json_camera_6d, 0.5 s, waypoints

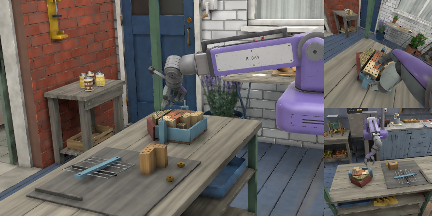R 19 -11 1881, -28 87 40, 40 -27 88, 48, tips 15 16 122, 23 80 123, 6 78 123, -9 32 78, -18 32 70. Base. Camera 674, -5 -96 -28
{"arm": {"position": [0.019, -0.011, 1.881], "rotation": [-0.873, -0.406, 0.271, 0.398, -0.269, 0.877], "gripper": 0.048, "thumb": [0.015, 0.016, 0.122], "index": [0.023, 0.080, 0.123], "middle": [0.006, 0.078, 0.123], "ring": [-0.009, 0.032, 0.078], "little": [-0.018, 0.032, 0.070]}, "base": [0.000, 0.000, 0.000]}

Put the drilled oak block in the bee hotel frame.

{"arm": {"position": [-0.019, 0.016, 1.766], "rotation": [-0.901, -0.338, 0.271, 0.358, -0.227, 0.906], "gripper": 0.045, "thumb": [0.015, 0.017, 0.122], "index": [0.023, 0.078, 0.123], "middle": [0.006, 0.078, 0.123], "ring": [-0.009, 0.031, 0.078], "little": [-0.018, 0.033, 0.071]}, "base": [0.000, 0.000, 0.000]}
